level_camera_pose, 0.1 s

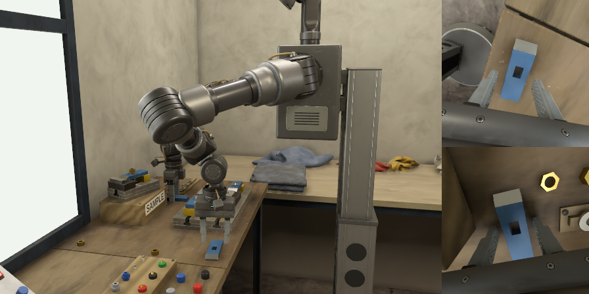R -192 529 1557, 0 100 0, 18 0 98, 54. L -22 501 1098, 0 100 1, -99 0 10, 54. Base. Camera 542, 0 21 98, 100 1 0
R452632639500600500518500598054 L495625524500600501401500510054 B500500500

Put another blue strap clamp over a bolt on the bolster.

R452632639500600500518500598014
